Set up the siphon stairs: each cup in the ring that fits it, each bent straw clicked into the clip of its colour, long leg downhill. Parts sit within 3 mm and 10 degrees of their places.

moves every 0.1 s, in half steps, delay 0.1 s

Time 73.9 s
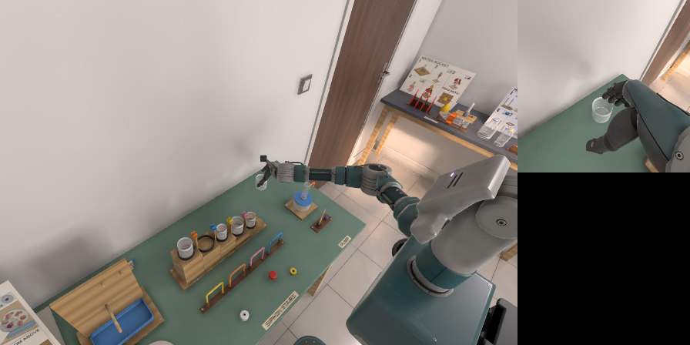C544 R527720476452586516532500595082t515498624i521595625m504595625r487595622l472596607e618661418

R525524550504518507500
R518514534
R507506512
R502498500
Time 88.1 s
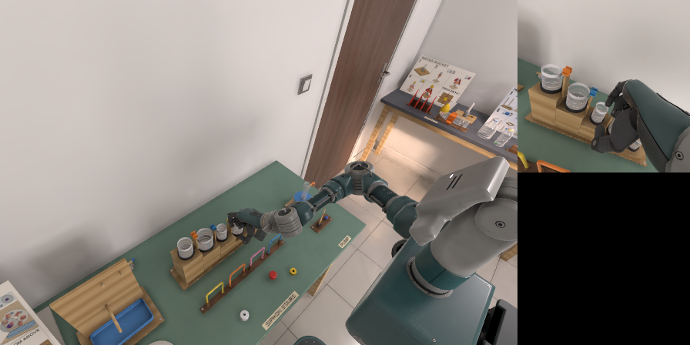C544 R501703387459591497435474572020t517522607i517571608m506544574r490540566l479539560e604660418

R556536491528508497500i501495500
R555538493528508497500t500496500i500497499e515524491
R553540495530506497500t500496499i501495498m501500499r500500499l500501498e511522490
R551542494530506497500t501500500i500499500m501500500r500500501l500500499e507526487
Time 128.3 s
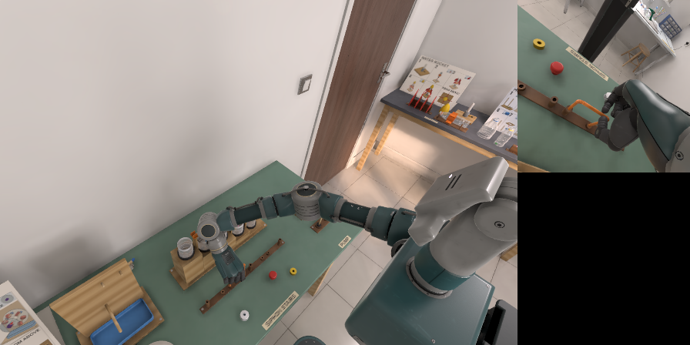C544 R499730363500600500569500428000t518536607i519556608m506543574r490540566l479539560e554658388

Rt500498499i500499499
Rt500501498i500498498m500500499r500500499l500500499
Rt501504497i501496497m500500497r500500497l500500497
Rt501506497i501495497l501500497
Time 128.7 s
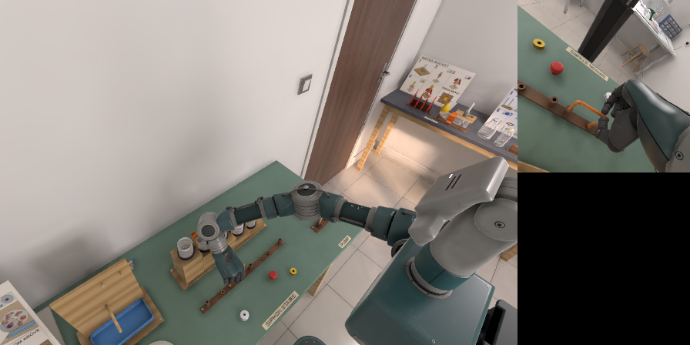C544 R499730363500600500569500428000t517535606i519553608m507543574r490540566l479539559e554658388

Rm500500497r500500497
Rt500506498i501495498m500500497r500500497l501501498
Rm500500497l501501498
Rm500500497r500500497l500500498
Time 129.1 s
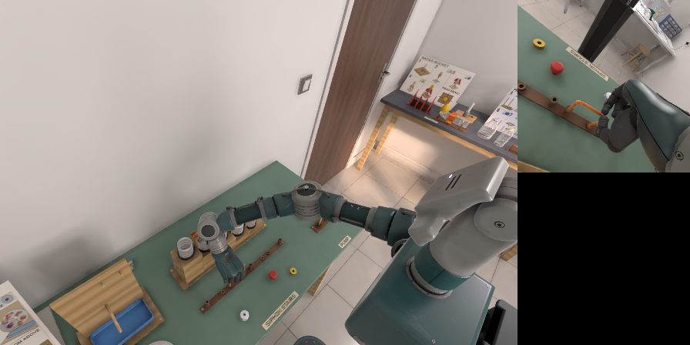C544 R499730363500600500569500428000t518537605i519553608m507543569r490540561l479540556e554658388

R502496499i501494497m500500497r500500497l500500498
R500478498
R500456498500502500500i501494496m500500497r500501498l500501498
R496444501500514500500
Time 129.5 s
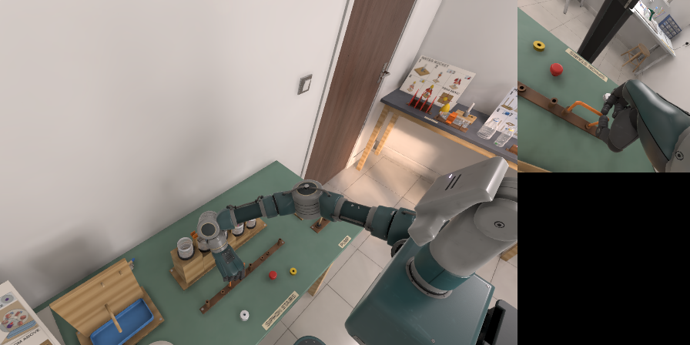C544 R499727363500600500569500428000t517537606i519552608m507543566r490540559l479540553e554658389

R490446506502530500500
R485452511502546500500m500501498r499501499l500501499e517478529
R485460509502556499500e525480533
R485462509502562499500e532488535
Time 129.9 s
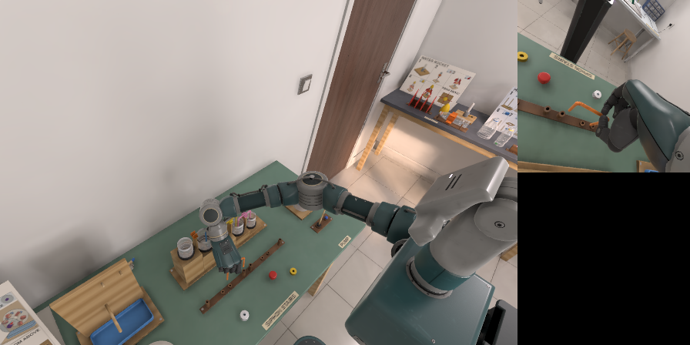C544 R497716364501600502550501413000t517537606i519553608m507544563r490541557l478541552e557653394

R487464509500564500500t501505498r500501499l500501499e538490538
R487464509500564500500e538486538
R485464509502564500500
R483464508502562500500
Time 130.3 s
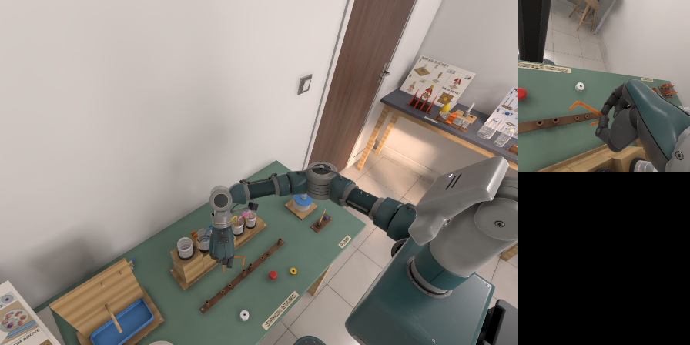C544 R494709367502600502507502400000t517537606i519552608m507544563r490542556l478542551e564650402

R485464511500562498500
R485464511500564498500
R483464510502564499500e531470524
R483466508502564499500e527460523
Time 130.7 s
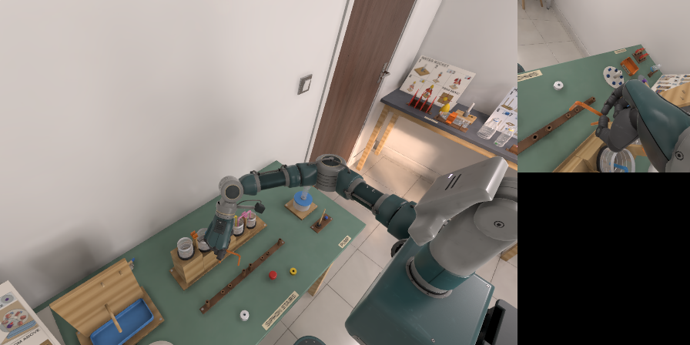C544 R491702369504600502462504407000t518537606i519552608m507544563r490542556l478542551e572646409

R483464510500562500500
R483466510500562500500
R481464512500564498500
R481468510500564498500
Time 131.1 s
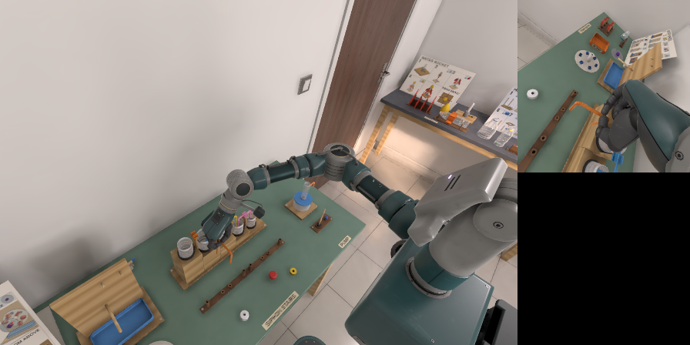C544 R487695372505600501426505433000t518537606i519552608m507544563r490542556l478542551e577638413

R481468512500564498500e503450503
R481468512499564498500e495446497
R481466512499562498500
R481470512500562498500
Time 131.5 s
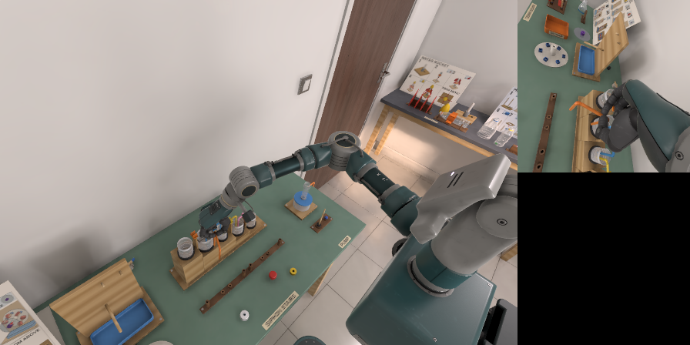C544 R483688375507600498404506473000t518537606i519552608m507544563r490542556l478542551e577628414

R478468513500564498500
R476474513499564498500
R476476515498564500500
R473478518500564500500e468468473
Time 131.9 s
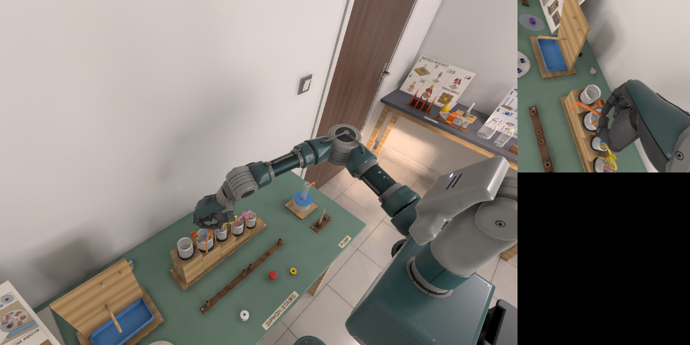C544 R478682378506600494402507517000t518537606i519552608m507544563r490542556l478542551e574620411

R473480518500564500500
R471488517498562500500
R470500519498560500500
R470514521500546498500
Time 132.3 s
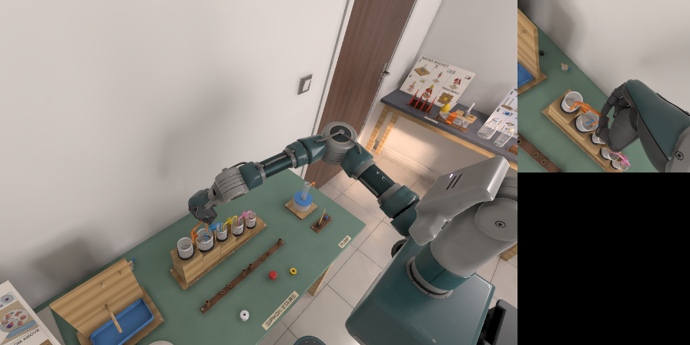C544 R472679382503600491419508558000t518537606i519552608m507544563r490542556l478542551e567615405

R473522518500530498500
R483518508500514500500
hold
hold
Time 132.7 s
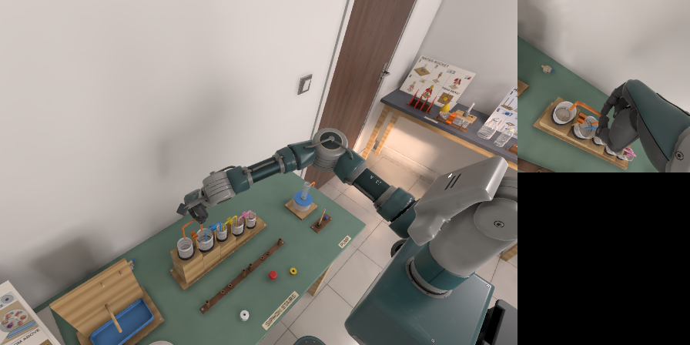C544 R468683386502599490432509572000t518537606i519552608m507544563r490542556l478542551e561617401

R502498499
hold
hold
R500512498496502499500
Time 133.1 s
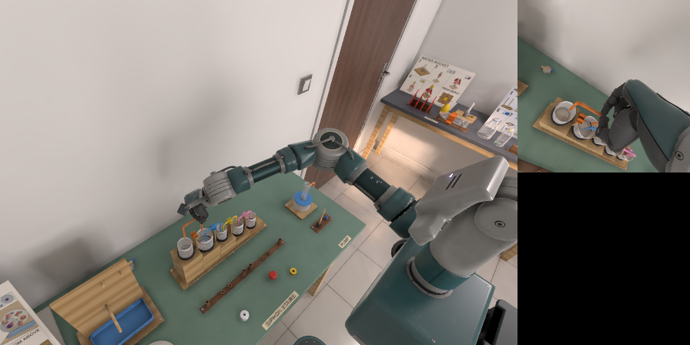C544 R468682386502599490431508572000t518537606i519552608m507544563r490542556l478542551e561617401

R500528498492502500500
R500542498e496524501
R500550498e494524499
R500552498e491524496
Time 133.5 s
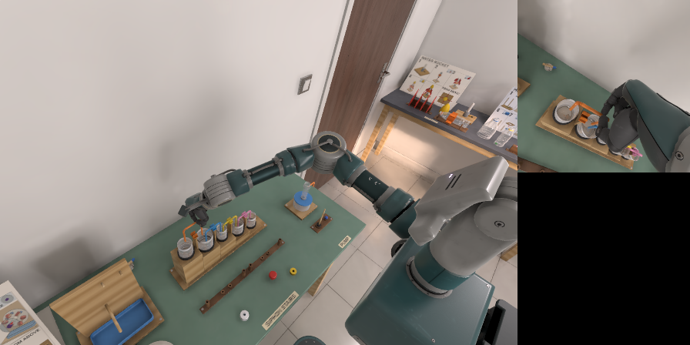C544 R468689386502599486432511572000t518537606i519552608m507544563r490542556l478542551e561620401

R502552499e492530498
R500540498
R500528498
R503520497
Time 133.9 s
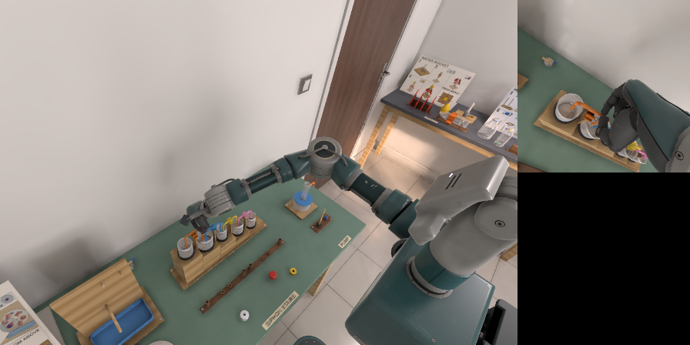C544 R468698386502599486432511572000t518537606i519552608m507544563r490542556l478542551e560625401

R503516497
hold
hold
R500500498
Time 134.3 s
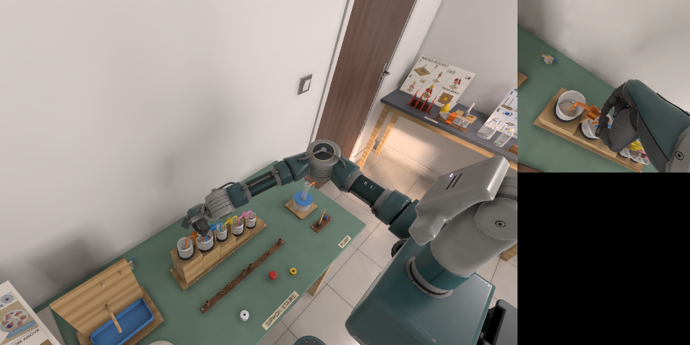C544 R468701386502599486432511572000t517537606i519552608m507544563r490542556l478542551e560627401

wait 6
Rt501502499i501497498
Rt500501500i500499500
Rt500499500i500501500
R500502498t500498500i500502500
Rt500497500i500503500
Rt500496501i499503500
Rt500493501i499508500m500499504r500500503l501498502
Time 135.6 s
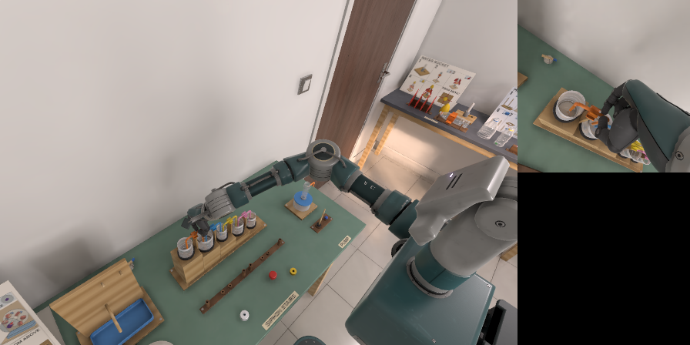C544 R468701386502599486432511572000t518535606i519554608m507544563r490542556l478542551e560627401

Rm500499506r500499504l500499502
Rt500498500m500501507r500497505l500499504
Rt500502500m500500506r500499506l500499503
R501490496502498500500t500498500i499505500m499500505l501498504
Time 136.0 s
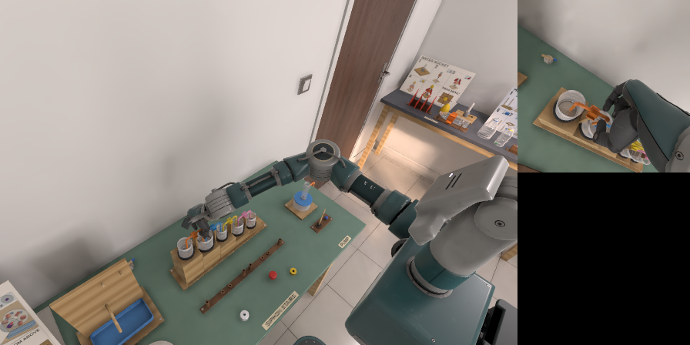C544 R468702386502599486432511572009t518529607i518562608m507544568r490541560l478541553e560628401

R499476496506490501500m499499504r500501503l501498503
R498470493514472503500r500500502l501499504
R494476490521450505500m500500501l500500502e514484510
R495486488519432507500e519488515
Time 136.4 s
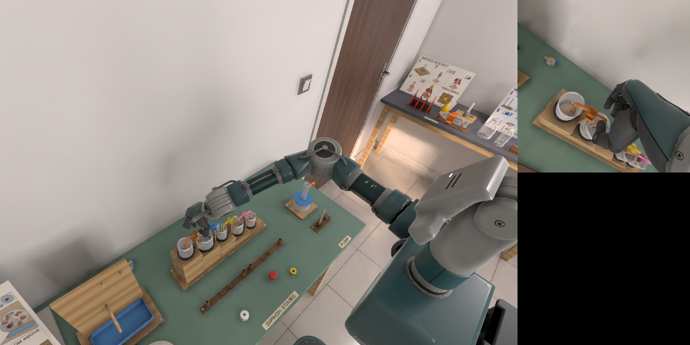C544 R468697386502600493423506563012t518527607i517567608m506543574r490540565l479539558e561624402

R494494490509424504500l500500501e524502520
R497498495502422500500e524512520
R497500495500424500500
R496498493500428502500
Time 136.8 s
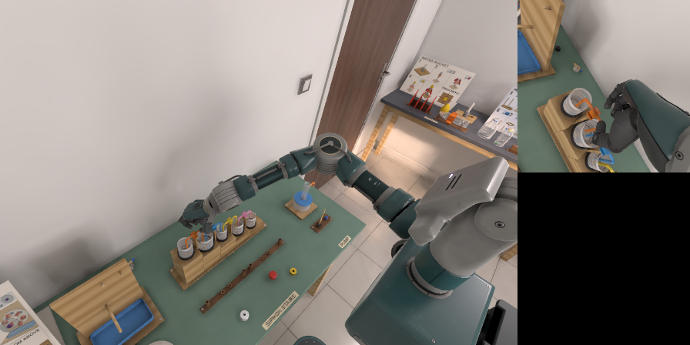C544 R467696385501600500402501522013t518527607i517567608m506543574r490540566l479539559e565624405

R496498493500430502500
R496500493500428500500
R496502493500424500500e482574483
R496504491500424500500
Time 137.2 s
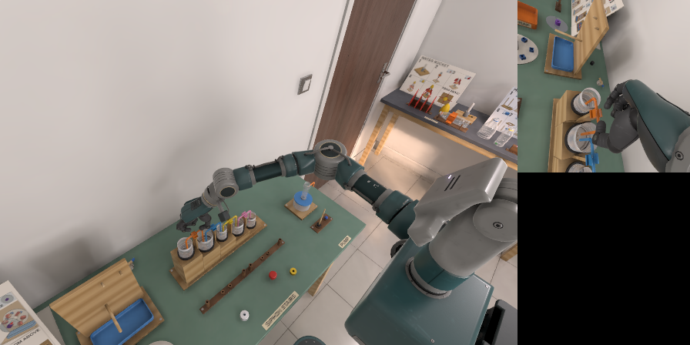C544 R466696384501600500404501471013t518527607i517567608m506543574r490540566l479539560e566633407

R498510491500436500500
R498514491500452500500
R500520494500472500500
R501522496
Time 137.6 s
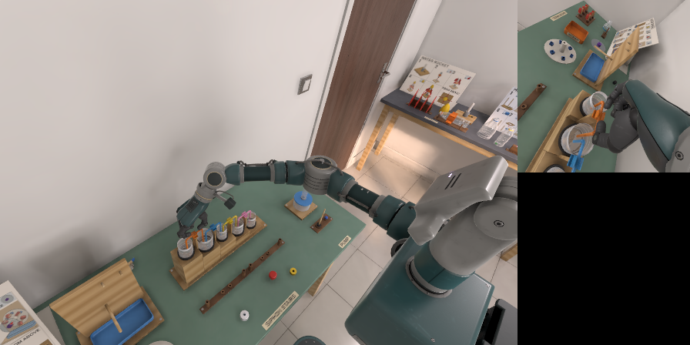C544 R465698383501600500427501432013t518527607i517567608m506543574r490540566l479539560e560643401

R500524498
R502524499
R502524499t499500500i500501501
R500524498502500499500
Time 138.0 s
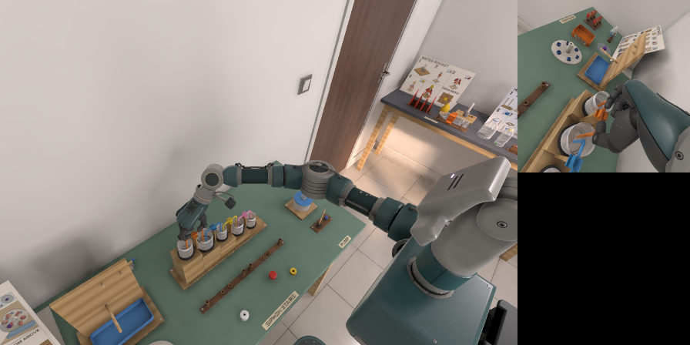C544 R465700383500600499430500429012t518527606i517567607m506543574r490540566l479539560e559645399

Rt499499501
hold
R502516499t500502501i500499501m500500499l500500499
R502494499t500505500i500497500m500500497r500500497l501500497
R505466497500502500500i500496500m500500498r500500498l501500498
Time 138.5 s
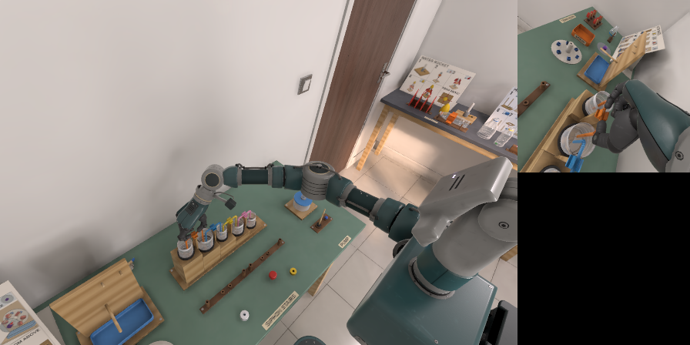C544 R465700383500600499430500429013t518527605i518567606m506543574r490540566l479539560e559646398

R511438488500512502500t501498508i499503509e522464528
R522422477500522502500t501478518i497524519m500500501r500500501l500500501e536452538
R534428465500530500500t500461517i496537516m500500502r500500502e544448540
R539440458500532500500t498465509i499533506m500500502r500500502l500500502e544446538
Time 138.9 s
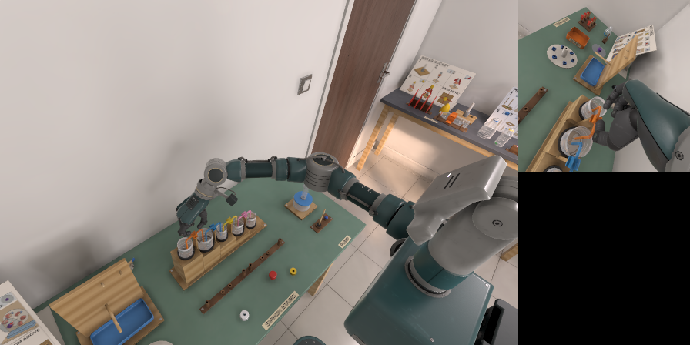C544 R466690381500600499425499434017t519525614i516572617m506543572r490540564l479539558e563639404

R537460460499532504500t498477501
R534474463498532508500t497491499
R534482465495534511500i501502500
R536488464495534513500t499499500
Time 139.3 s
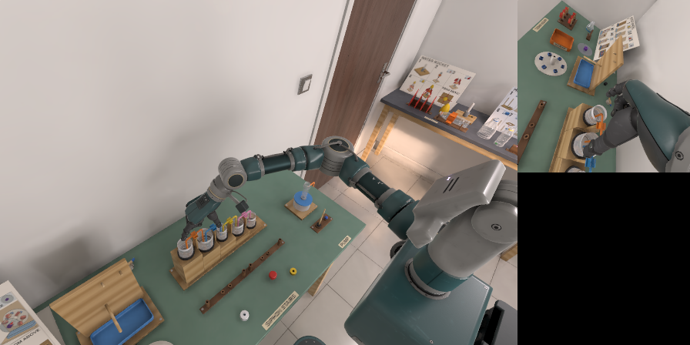C544 R474681373497600499412497453070t516489623i515605624m506543574r490540566l479539559e573629411

R536492462495534513500
R539494458496534516500
R540496454496536516500
R540496456494536515500
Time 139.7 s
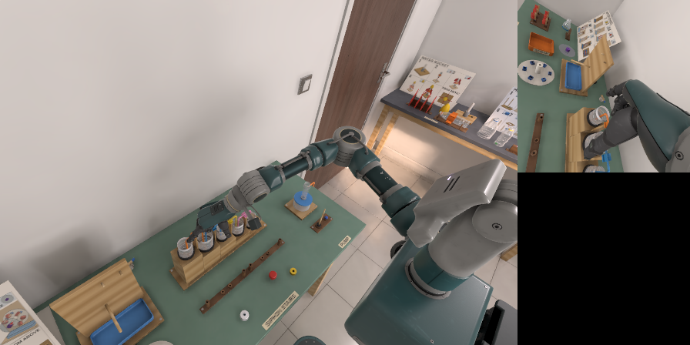C544 R481679366486599498404486476072t515488623i515606624m506543574r490540566l479539560e580623415

R535496459495532513500
R529496466497528512500
R518496478498518508500
hold
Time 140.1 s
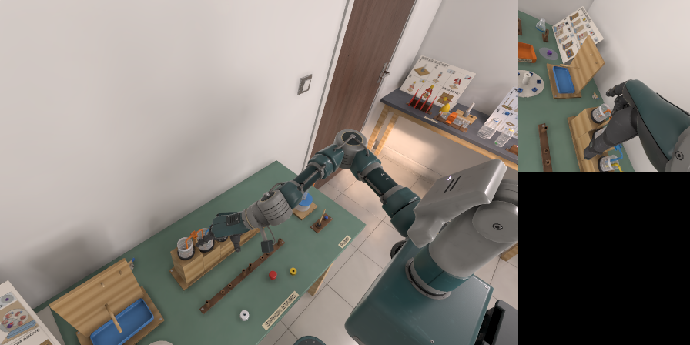C544 R488678359476597500403476499071t515488623i515606624m506543574r490540566l479539560e582628416

hold
R499500498
hold
hold
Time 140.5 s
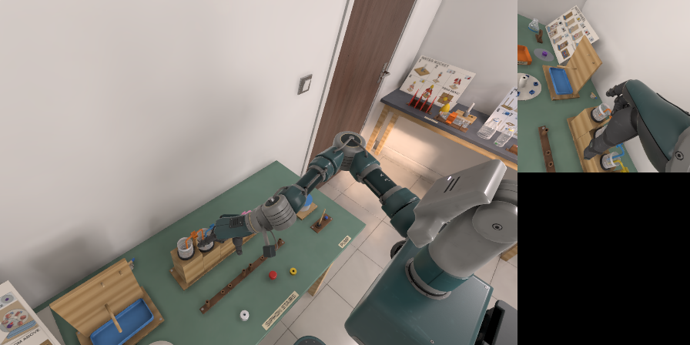C544 R489678358474597500403474502071t515488623i515606624m506543574r490540566l479539560e582629416

hold
R499500496
hold
hold
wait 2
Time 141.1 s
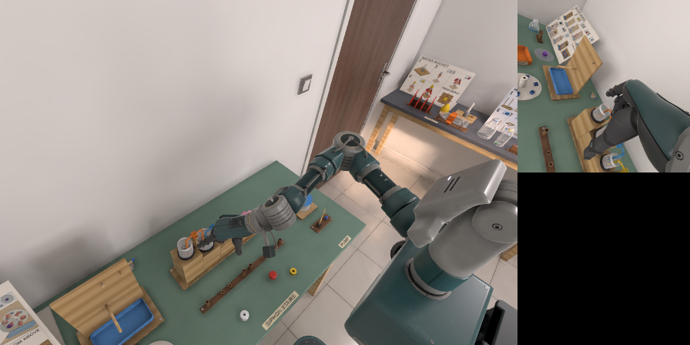C544 R489678357474597500403475502071t515488623i515606624m506543574r490540566l479539560e582629416

hold
hold
hold
hold
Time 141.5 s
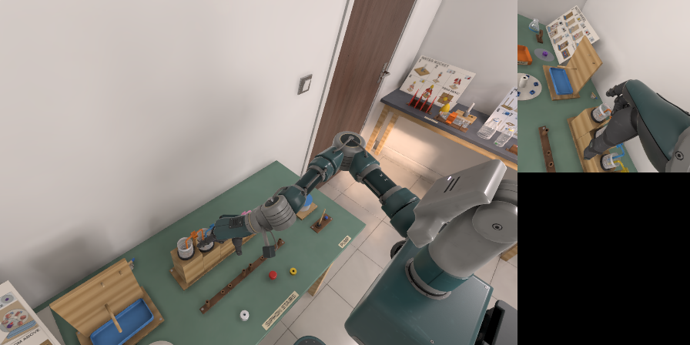C544 R489678357475597500403475502071t515488623i515606624m506543574r490540566l479539560e582629416

hold
hold
hold
hold
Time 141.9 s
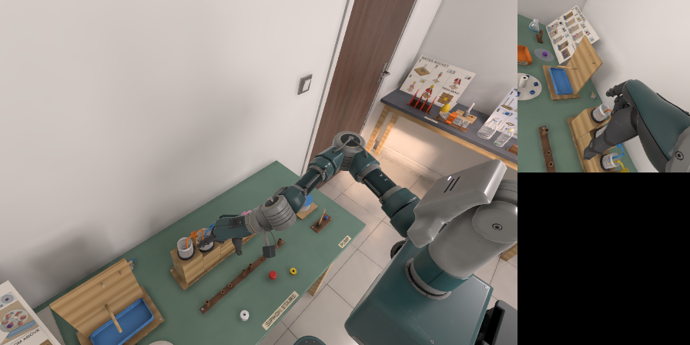C544 R489678357475597500403475502071t515488623i515606624m506543574r490540566l479539560e582629416

done
